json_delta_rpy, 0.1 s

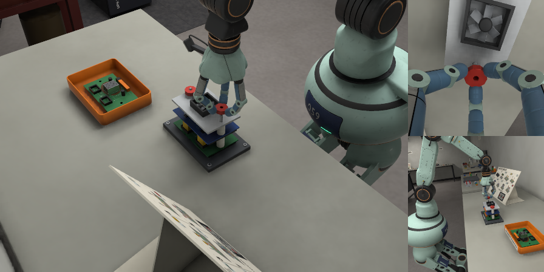R 390 42 139, 0 0 -100, -99 17 0, 22, tips 0 -20 146, 17 9 146, -16 9 146. Base. Camera 751 629 732, -34 -63 -70, -88 48 0

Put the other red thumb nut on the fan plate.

{"arm": {"grip": 0.05}}
